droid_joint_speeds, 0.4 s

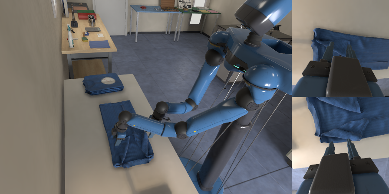R joints -33 9 106 -5 -101 16, 467 19 137, 25 6 -97, 27 -96 1, 42. L joints -12 36 64 2 -87 27, 679 78 136, 22 -9 -97, 24 -96 14, 43. Torso joints 737. Base. Camera 641 843 1061, -12 -79 -60, -99 7 10

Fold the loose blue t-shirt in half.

[0.00, 0.00, 0.00, 0.00, 0.00, 0.00, 0.55, 0.00, 0.00, 0.00, 0.00, 0.00, 0.00, 0.55, 0.000, 0.036, -0.110, 0.000]
